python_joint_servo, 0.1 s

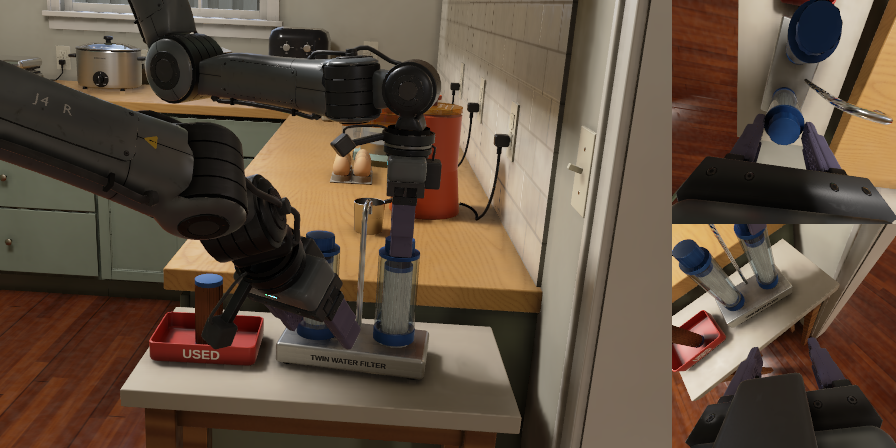R joints 8 48 -45 99 -32 -12 32, 406 -162 147, 34 58 -74, 86 -50 0, 66. L joints 18 -7 -26 76 16 -95 9, 500 48 184, 0 0 -100, 2 100 0, 53. Torso joints 718. Base. Camera 453 -942 497, -4 96 -28, 100 6 4
right.servo_j([0.136, 0.839, -0.788, 1.719, -0.559, -0.217, 0.552])
right.gripper.move(0.066)
left.servo_j([0.311, -0.127, -0.448, 1.329, 0.284, -1.667, 0.164])
left.gripper.move(0.053)
torso.move(0.718)
base.move(0.000, 0.000, 0.000)

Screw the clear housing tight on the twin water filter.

left.servo_j([0.329, -0.133, -0.491, 1.303, 0.491, -1.664, 0.444])
